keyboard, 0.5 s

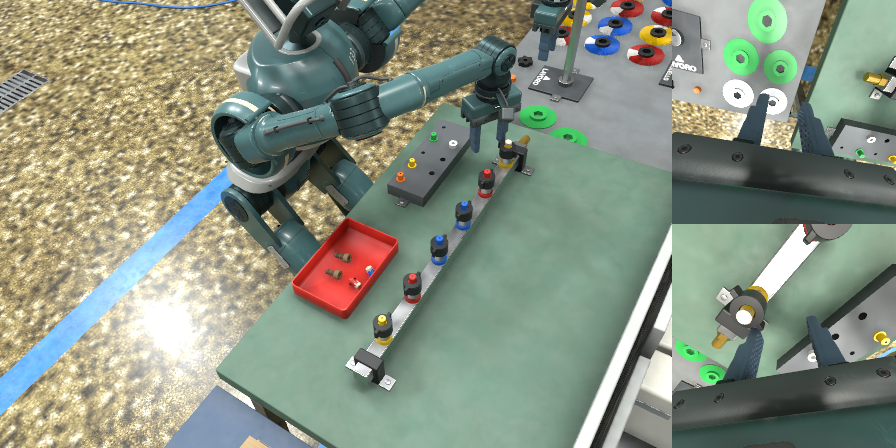R 226 884 997, 1 100 -1, -93 0 -37, 50. L 387 819 1214, 0 100 0, -55 0 -83, 34. Base. Camera 986, -8 74 67, 99 11 0

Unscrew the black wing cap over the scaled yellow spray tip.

R> a9 s36 e20 x1
